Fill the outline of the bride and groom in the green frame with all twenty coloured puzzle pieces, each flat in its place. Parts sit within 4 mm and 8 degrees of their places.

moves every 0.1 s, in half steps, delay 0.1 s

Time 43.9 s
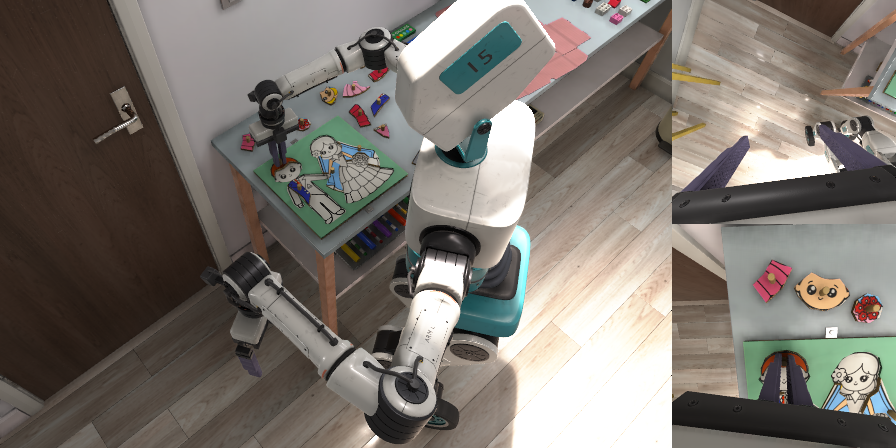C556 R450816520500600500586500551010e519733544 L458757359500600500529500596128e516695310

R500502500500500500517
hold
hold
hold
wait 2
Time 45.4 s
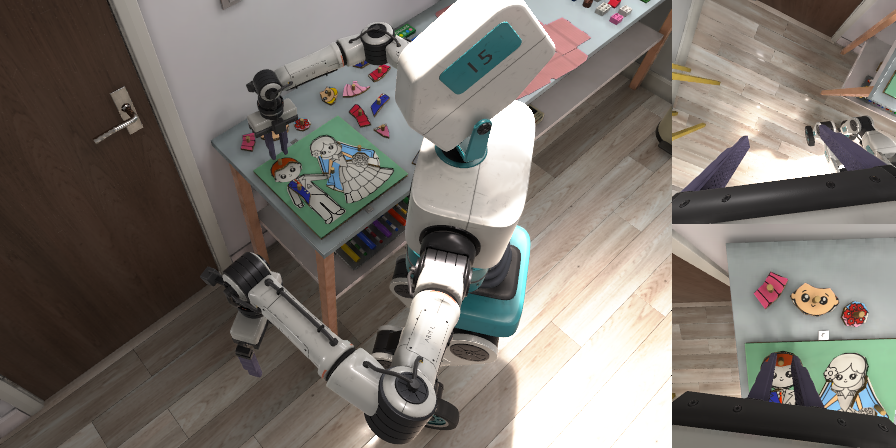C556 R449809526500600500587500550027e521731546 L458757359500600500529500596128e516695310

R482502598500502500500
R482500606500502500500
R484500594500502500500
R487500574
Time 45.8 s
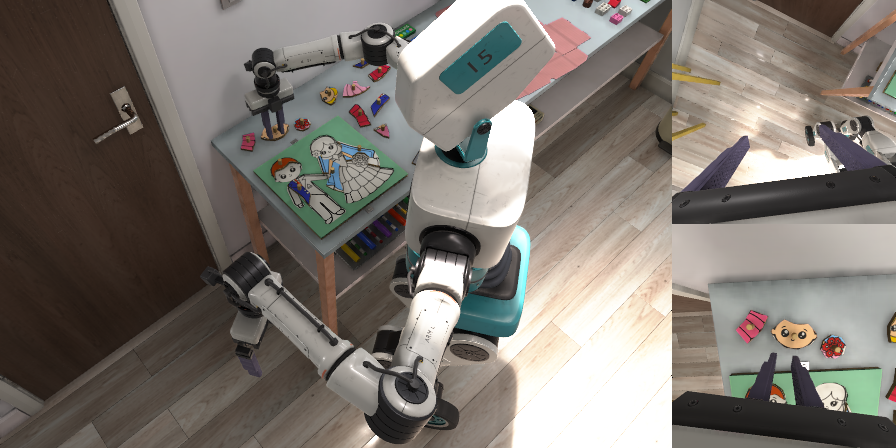C556 R446809547500600499587500549027e520732545 L458757359500600500529500596128e516695310

R491506546502502502500
R496510522
R498510508502500500500
R498508502
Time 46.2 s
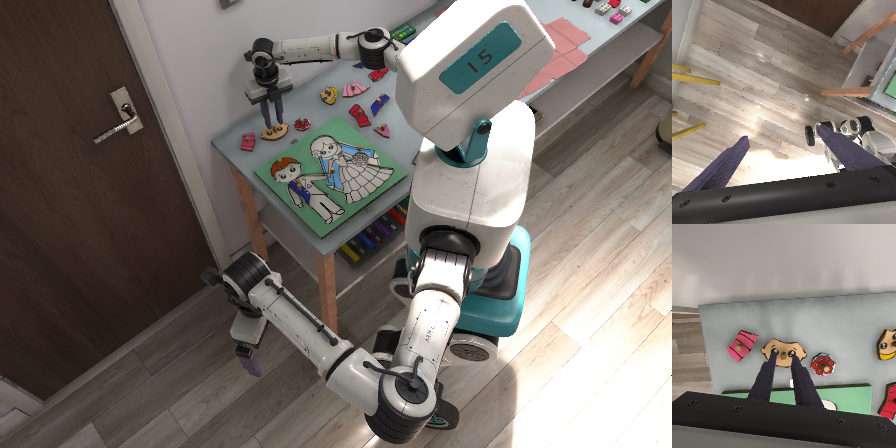C556 R445811554500600500588500548027e518733543 L458757359500600500529500596128e516695310

hold
hold
hold
R500504500
R500510498
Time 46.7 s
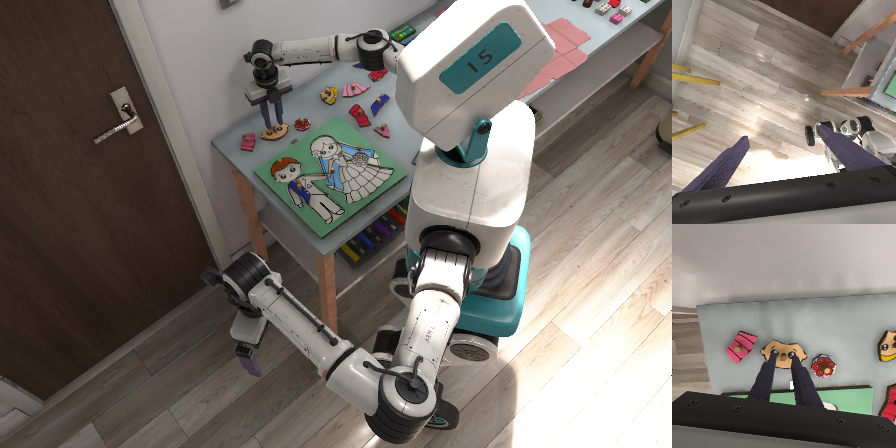C556 R445812554500600500588500548027e518733543 L458757359500600500529500596128e516695310

R500522498
R500528500
R500524500
R500516500500500500473
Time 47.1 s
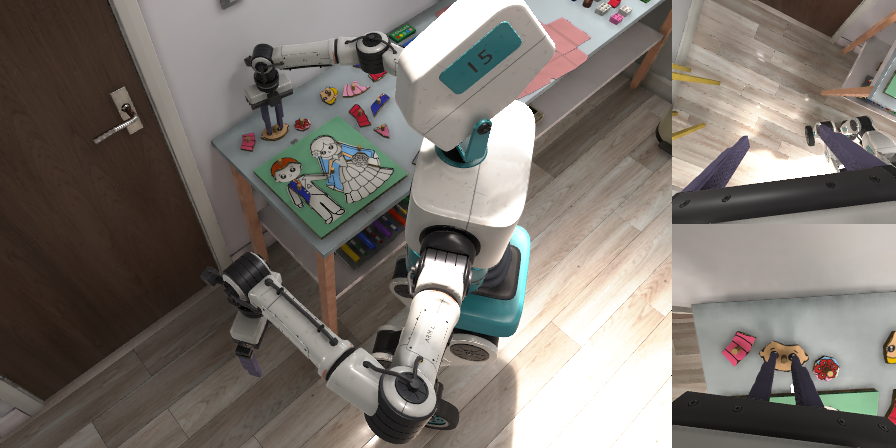C556 R445816554500600500588500548027e518736542 L458757359500600500529500596128e516695310

hold
hold
hold
R500498500
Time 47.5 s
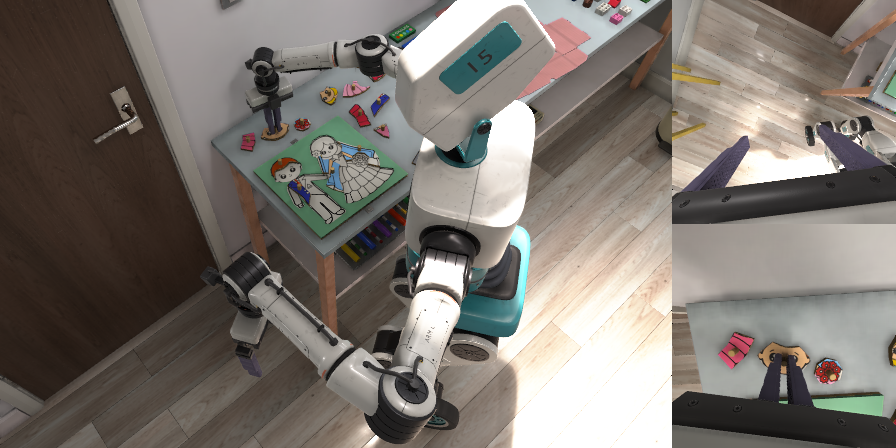C556 R445818553500600500588500548010e517736541 L458757359500600500529500596128e516695310

R500492500
R500484500
R500468500
R500454498
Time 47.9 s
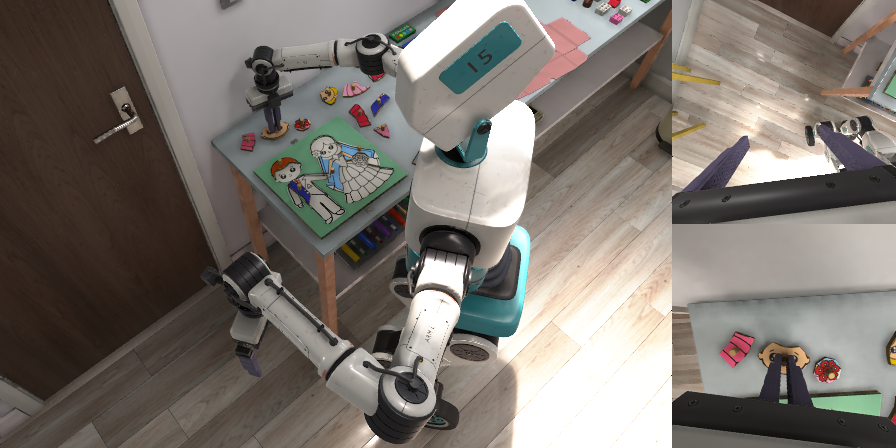C556 R445815553500600500588500548010e518734542 L458757359500600500529500596128e516695310

R502454494
R504466484500498500500
R513482458500494500500
R521494432500490500500
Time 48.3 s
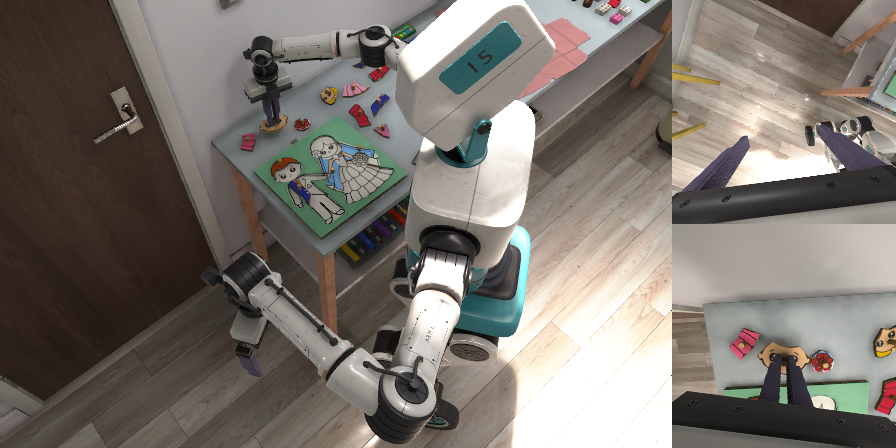C556 R445807551500600500587500549010e521730546 L458757359500600500529500596128e516695310

R528500408498486500500
R532500393498484498500e510490510
R534500389498484498500
R534502393498484498500
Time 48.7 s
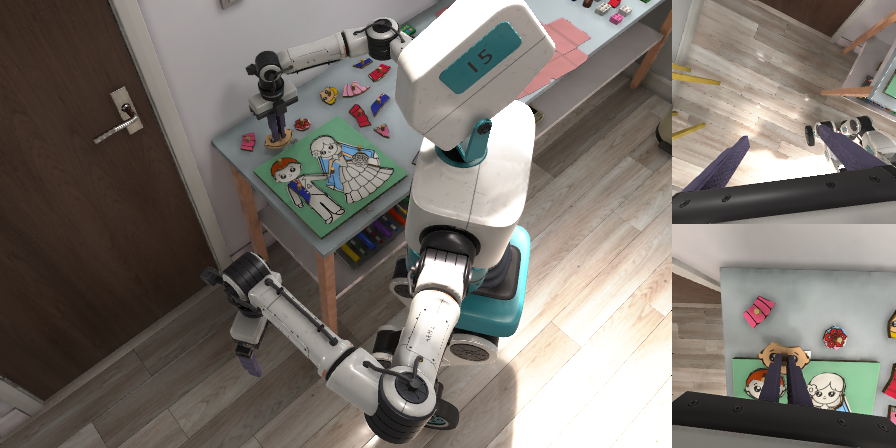C556 R450806533499600500582500557010e524729549 L458757359500600500529500596128e516695310

R528506412498488500500
R519510434498492500500
R511520462500494500500
R502528486
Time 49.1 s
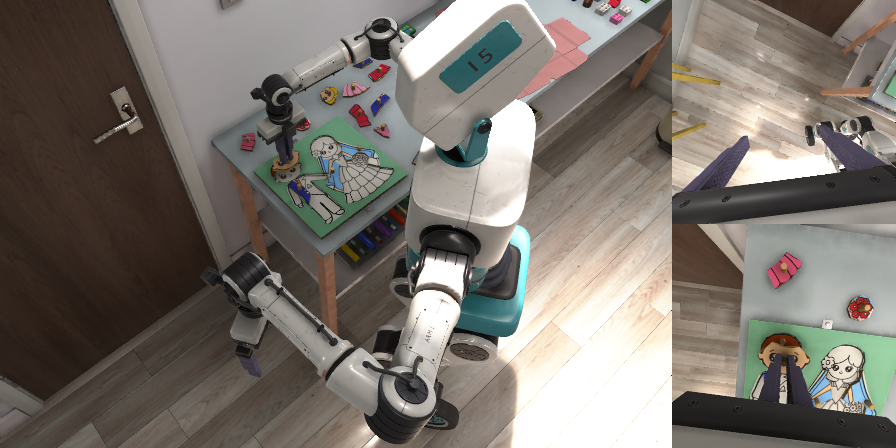C556 R456807514500600500577500564010e523729548 L458757359500600500529500596128e515695310

R500526496
R500516500
R500506500
R500502500
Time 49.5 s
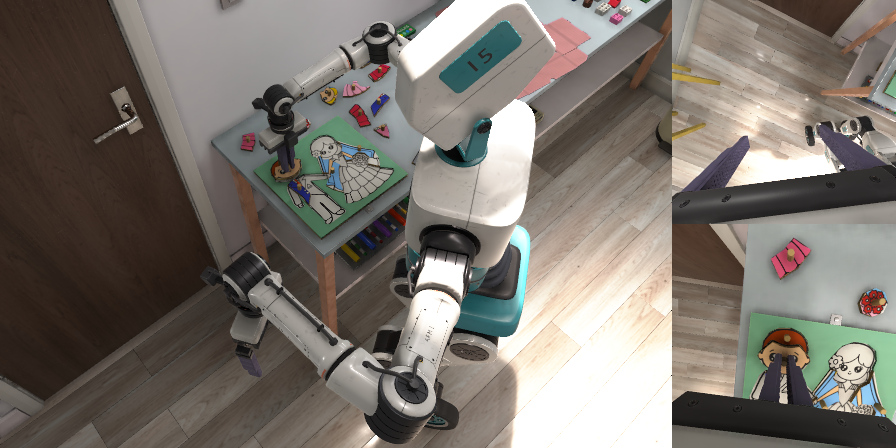C556 R457813512500600500576500565010e522731547 L458757359500600500529500596128e515695310

hold
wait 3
R500502500
R498508500
R500512500
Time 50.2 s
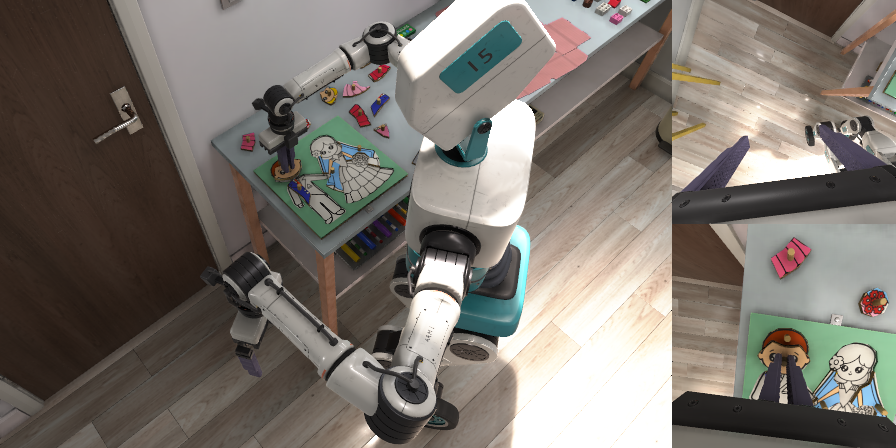C556 R457813512500600500576500565010e522732547 L458757359500600500529500596128e515695310

R500512500
R500510500
R500508500
R500506500
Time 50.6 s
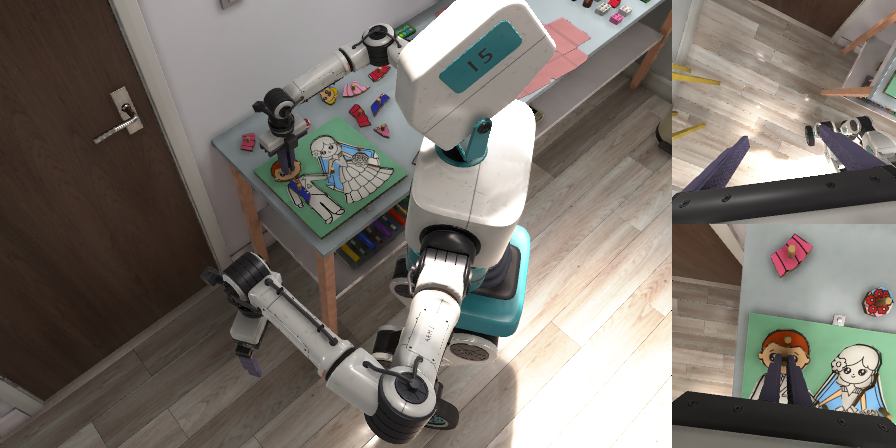C556 R457815512500600500576500565010e522733547 L458757359500600500529500596128e515695310

hold
hold
R500502500500500500517
hold
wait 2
